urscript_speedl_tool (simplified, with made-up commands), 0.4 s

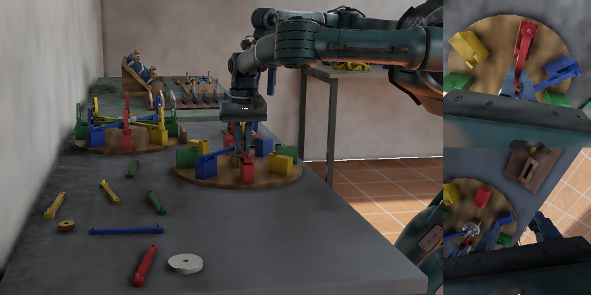R 120 249 1643, -1 100 1, 65 0 76, 69. L 54 351 1382, 0 100 -1, -99 0 -15, 11. Base. Camera 427, 0 24 97, 100 0 0

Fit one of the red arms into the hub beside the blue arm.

right: speedl(in_tool([0.000, 0.000, 0.000, 0.00, 0.00, 0.00]), a=5)
right: rq_move(95)
left: speedl(in_tool([0.001, 0.000, 0.006, 0.00, 0.00, 0.00]), a=5)
left: rq_move(195)
set_base([0.000, 0.000, 0.000])
